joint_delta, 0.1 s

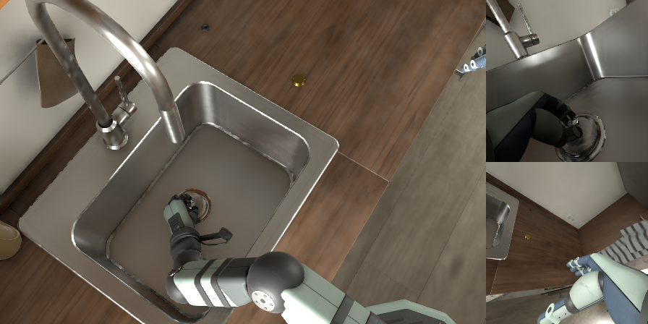R joints 158 -17 53 54 70 -50 -20, 489 60 1213, 0 0 -100, 100 0 0, 81, tips 13 -10 103, 18 89 104, 3 90 105, -11 90 102. L joints 100 38 -35 67 -54 30 9, 546 544 768, 47 -28 -84, -82 -49 -30, 14, tips 13 -23 105, 18 -52 105, 3 -48 105, -10 -44 102. Torso joints 649. Camera 212 474 1815, 37 -7 -93, -19 -98 -1

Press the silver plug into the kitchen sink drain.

R502502501502501501500500 L505499497504498496501501t500500500i500500500m500499500r500499500
